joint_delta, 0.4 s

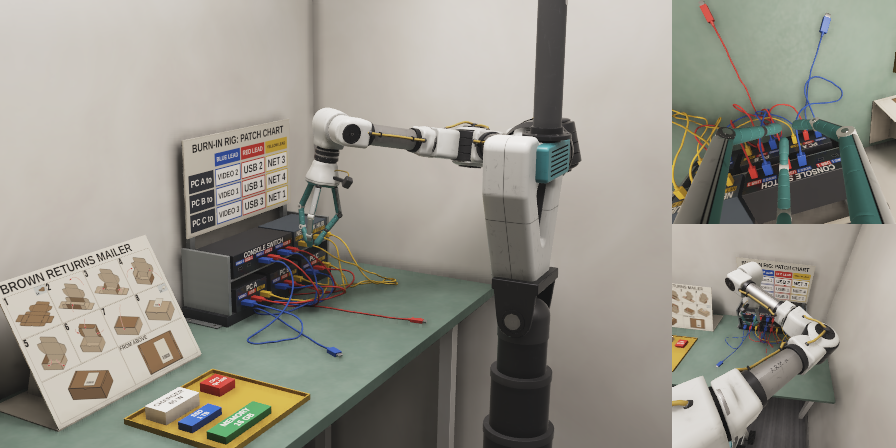R joints 77 46 -72 108 79 -92 12, 610 -184 205, 14 9 -99, 67 73 16, 19, tips 0 -11 200, 19 10 200, -13 8 199. Torso joints 418. Base. Camera -510 1583 781, 50 -83 -25, -86 -51 0

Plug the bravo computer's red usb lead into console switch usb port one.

R481588506592583499061501t500501500i500500500m500500500 B500500500
